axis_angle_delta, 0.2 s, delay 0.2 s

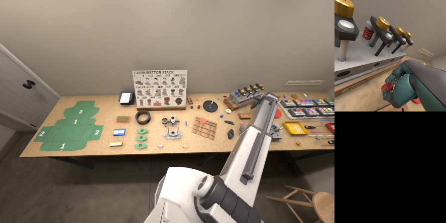R 832 -301 920, 1 1 -100, 94 -34 0, 17, tips 15 30 121, 23 60 122, 6 63 122, -8 29 70, -16 30 60. Base. Camera 23 195 1678, 54 20 -82, 34 -94 0

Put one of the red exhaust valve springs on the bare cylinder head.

position: -3.2 -1.4 7.5; rotation: 0.00 -0.01 1.00 29.7; gripper: 0.1; thumb: 0.2 1.7 -0.6; index: -0.1 -0.7 -0.2; middle: 0.0 -0.9 -0.4; ring: 0.0 0.0 -0.5; little: 0.0 0.1 -0.2
base: 0.0 0.0 0.0
